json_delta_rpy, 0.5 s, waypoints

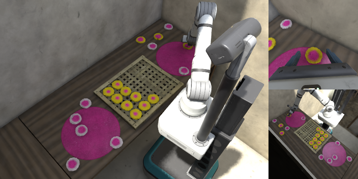R 393 -554 58, 33 -57 -76, -86 -51 1, 90. Base. Camera -155 822 1360, 36 -47 -80, -79 -62 1

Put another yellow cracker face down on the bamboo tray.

{"arm": {"position": {"x": 0.9, "y": 0.0, "z": -36.8}, "rotation": {"roll": -5.5, "pitch": -3.2, "yaw": 0.2}, "grip": 0.77}, "base": {"forward": 0.1, "left": 0.0, "turn_left": 0.0}}
